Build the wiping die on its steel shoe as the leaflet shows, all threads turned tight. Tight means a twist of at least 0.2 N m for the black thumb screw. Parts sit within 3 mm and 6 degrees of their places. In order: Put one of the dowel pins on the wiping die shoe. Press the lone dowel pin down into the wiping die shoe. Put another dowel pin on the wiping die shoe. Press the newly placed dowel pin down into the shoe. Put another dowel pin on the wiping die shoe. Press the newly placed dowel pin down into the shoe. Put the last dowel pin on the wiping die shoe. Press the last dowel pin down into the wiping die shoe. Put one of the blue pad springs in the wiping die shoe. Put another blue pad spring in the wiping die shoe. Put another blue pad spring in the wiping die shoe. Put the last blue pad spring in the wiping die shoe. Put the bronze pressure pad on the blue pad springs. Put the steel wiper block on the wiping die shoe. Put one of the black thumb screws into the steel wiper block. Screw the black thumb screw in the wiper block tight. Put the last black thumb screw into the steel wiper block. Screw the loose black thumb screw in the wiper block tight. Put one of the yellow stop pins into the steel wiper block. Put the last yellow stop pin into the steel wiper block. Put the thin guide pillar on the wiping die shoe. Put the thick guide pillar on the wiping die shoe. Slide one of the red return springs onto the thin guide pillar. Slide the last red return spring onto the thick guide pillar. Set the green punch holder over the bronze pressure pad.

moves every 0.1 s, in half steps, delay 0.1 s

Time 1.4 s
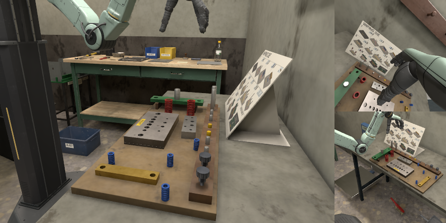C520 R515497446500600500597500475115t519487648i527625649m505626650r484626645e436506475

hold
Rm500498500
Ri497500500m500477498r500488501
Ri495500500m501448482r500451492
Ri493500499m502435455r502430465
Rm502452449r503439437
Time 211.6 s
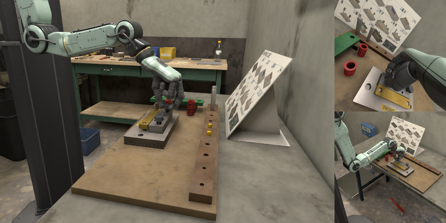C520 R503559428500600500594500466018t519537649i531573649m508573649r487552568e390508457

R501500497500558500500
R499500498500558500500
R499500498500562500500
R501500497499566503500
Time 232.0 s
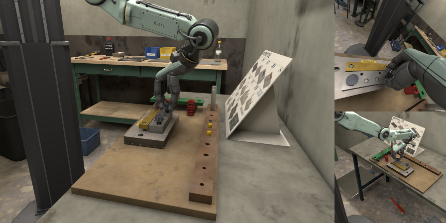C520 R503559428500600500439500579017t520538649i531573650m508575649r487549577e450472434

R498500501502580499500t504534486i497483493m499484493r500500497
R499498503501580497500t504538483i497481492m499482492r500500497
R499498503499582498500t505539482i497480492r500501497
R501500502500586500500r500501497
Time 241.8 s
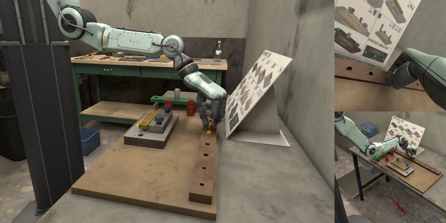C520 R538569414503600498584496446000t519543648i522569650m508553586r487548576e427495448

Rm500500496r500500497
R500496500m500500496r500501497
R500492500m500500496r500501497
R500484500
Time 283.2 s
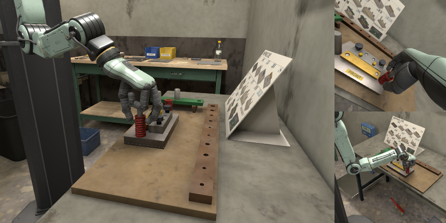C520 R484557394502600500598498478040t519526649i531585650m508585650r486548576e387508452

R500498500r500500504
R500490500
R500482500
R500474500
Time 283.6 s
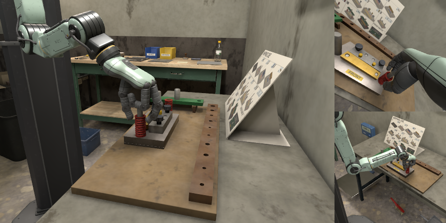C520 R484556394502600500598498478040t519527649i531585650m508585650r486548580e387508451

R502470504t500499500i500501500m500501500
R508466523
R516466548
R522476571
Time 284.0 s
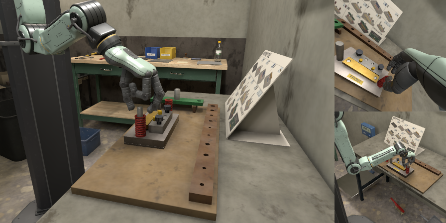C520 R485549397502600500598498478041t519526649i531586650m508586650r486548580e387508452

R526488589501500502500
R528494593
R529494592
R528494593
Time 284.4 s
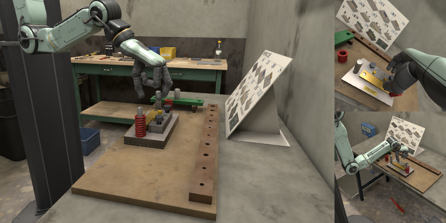C520 R491546417501600499597499478041t519526649i531586650m508586650r486548580e385509456

R528494593
R530494594
R529494592501500502500
R529494592
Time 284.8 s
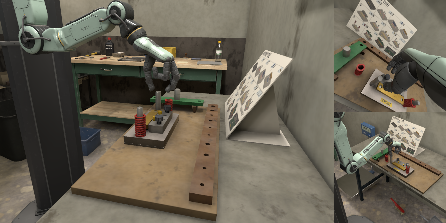C520 R498544437501600499597499478041t519526649i531586650m508586650r486548580e385509458

R529502590
R525524579
R520546561
R509556533
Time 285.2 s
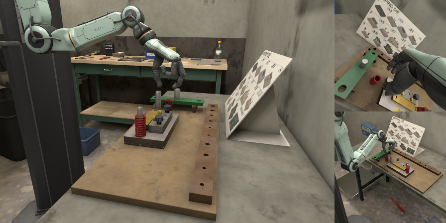C520 R504548456500600499597500477041t519526649i531586650m508586650r486548580e389508460

R502552508
R497532499
hold
R499502498
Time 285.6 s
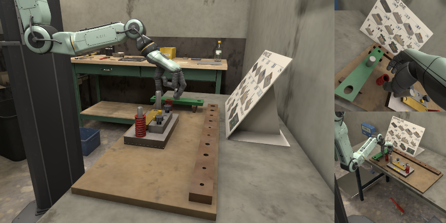C520 R504556459500600499597500478041t519526649i531586650m508586650r486548580e388508461

hold
R500502500
R502512499
R499524498t500503500i500499500m500498500
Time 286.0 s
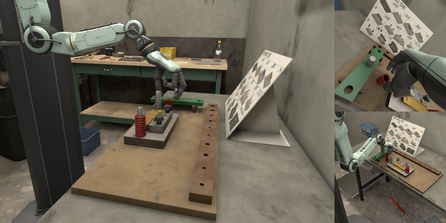C520 R504557459500600500597499478041t519526649i531586650m508586650r486548580e388508461

R499530498t500506500i500495500m500495500
R500528500
R500516500t500505500i500495500m500495500
Rt500505500i500495500m500495500
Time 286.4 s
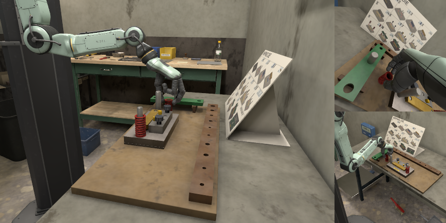C520 R504563458500600500597500478032t520531649i531581650m508582650r486548580e388509461

Rt500505500i500495500m500495500
Rt500499500i500495500m500495500
Ri499500500m500495500
Rt500506498i499498499m500499499
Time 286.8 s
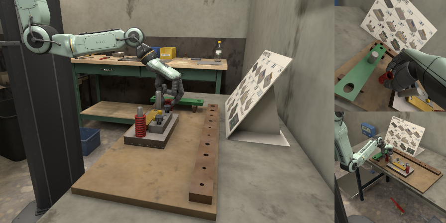C520 R504563458500600500597500478026t519531649i531577650m508576650r486548580e387509461

Rt501514497i499497499m500498498r500500497
Rt501515497i499495499m500498498r500500496
Rt501512497m500496498
R500496500i499493498r500500496
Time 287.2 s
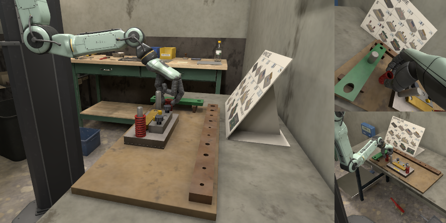C520 R504563458500600500597500478023t520535648i531578650m508577650r486548577e387509461

R500490500t501510498
R500468500r500500497
R499442498r500501497
R497420495t501511497r500501497
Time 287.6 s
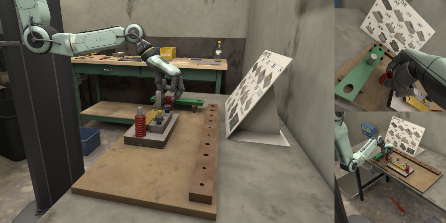C520 R504556458501600500597499478023t519535649i531578650m508577649r486549572e388509461

R494410487501500502500t501513496i499493498m500495498r500501497
R490410478t501514496i499492498m500494498r500501497
R482416466t501515496i499491498
R470436445r500501498
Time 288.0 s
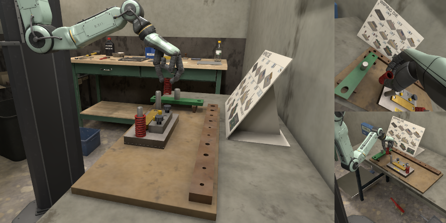C520 R502539455500600500597500478023t520535648i531578650m508576649r486550569e389508460

R464460431r500502499
R468488440
R478508457
R490510478
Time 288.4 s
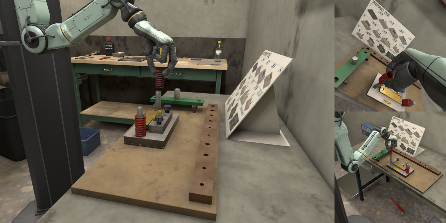C520 R495533441500600500598500478023t519535648i531577650m508576649r486552568e387509459

hold
hold
hold
R497500499501500497500
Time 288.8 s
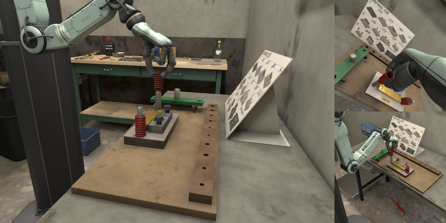C520 R495534440500600500598500478023t519535648i531577650m508576649r486552568e386509459

R497502499
R497504499503500497500
R497504499503500497500
R497504499503500497500
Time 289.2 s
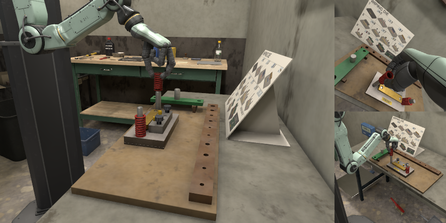C520 R494534440502600502597498478023t519535648i531577650m508576649r486552568e385509459

R499504498502500495500
R500506500
R498512501
R498530501
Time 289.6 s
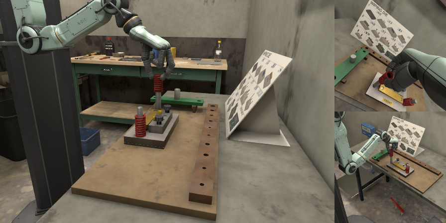C520 R494536440505600503597496478023t519535648i531577650m508576649r486552568e383509459

R500550500
R500564500
R500570500
R498566501t502514496i499491497
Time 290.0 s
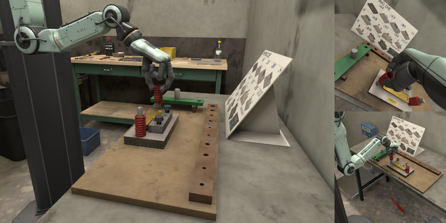C520 R494548440504600503597497478023t519535648i531577650m508576649r486552568e380509460

R498552501
R498528501
hold
hold
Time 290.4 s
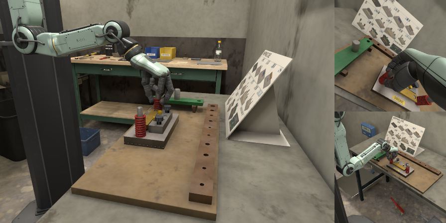C520 R494557440504600503597496478023t520535648i531577650m508576649r486552568e378509460

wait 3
R500500500t501507499i499495499m500497499
Rt500501500i500499500m500499500
Rt500499500i500501500m500501500
R500500500
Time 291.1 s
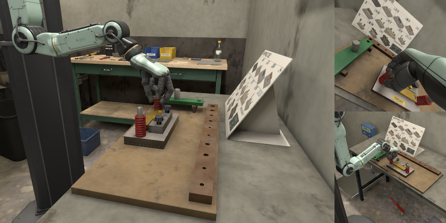C520 R494557440505600503597496478025t520534649i531578650m508577650r486552568e378509460

Rt500499500i500501500m500501500
Ri500501500m500502500
Rt500495500i500505500m500506500r500500501
Rt500494500i500506500m500507500r500498505
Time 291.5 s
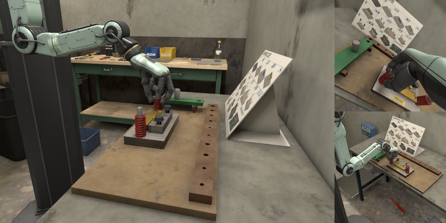C520 R494557440505600503597496478028t519533649i531580650m508579650r486552568e378509460

Ri499505500r500497508
Rr500497508
Rr500499506
Rr500499504
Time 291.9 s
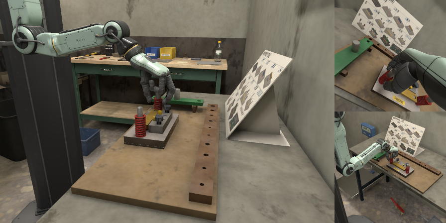C520 R494557440505600503597496478039t519527649i531585650m508585650r486549576e378509460

R500494500r500500503
R500486500
R500478500
R500472500
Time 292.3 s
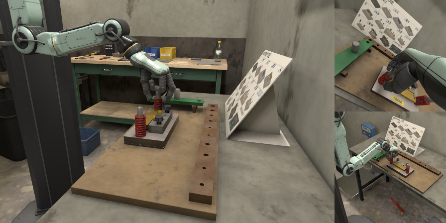C520 R494555440505600503597496478039t519527649i530585650m508585650r486549580e378509460

R503464505500494500500
R509456514500482500500
R512462521501474502500t500497500i500503500m500503500
R514484526499468503500t500493500i500507500m500507500
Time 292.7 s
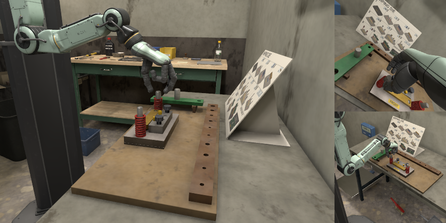C520 R495546442505600503599496487040t519527649i530585650m508585650r486549580e380509460

R518500529498464501500t500490500i500510500m500510500
R516506530501462502500t500491500i500508500m500509500
R516506530501462502500i500505500
R516504530500464500500
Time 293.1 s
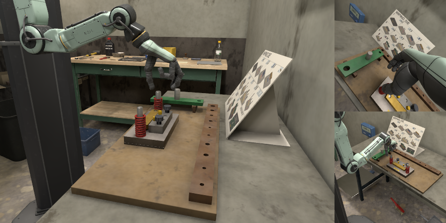C520 R499547450502600503598498518061t519516649i531596650m508596650r486549580e388508458

R516504530500464500500
R514506531500464500500
R516504530500464500500
R516504530500462500500
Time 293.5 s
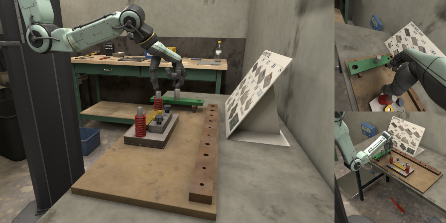C520 R503548457501600502589498545062t519516649i531596650m508597650r486549580e395507456

R516504530500462500500
R516506530500464500500
R516506530500464500500
R516504530500464500500
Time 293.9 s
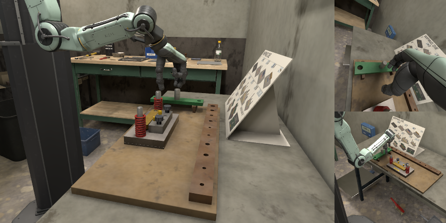C520 R506549463501600502575498566062t519516649i531596650m508597650r486549580e402506455

R514504531498464501500
R514504531498464501500
R516504530500464500500
R516506530500464500500
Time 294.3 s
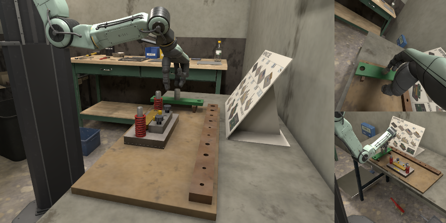C520 R510550470500600501551500586062t519516649i531596650m508597650r486549580e414502455

R514512531500464500500
R516522530500464500500
R514536525500470500500
R509550516499480498500
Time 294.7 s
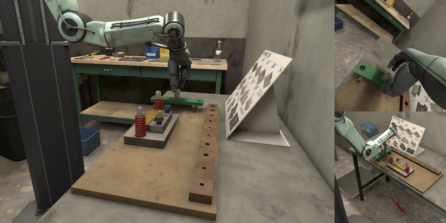C520 R513554476500600500528500596062t519516649i531596650m508597650r486549580e423498455

R503544507499490498500
R499522503
hold
hold
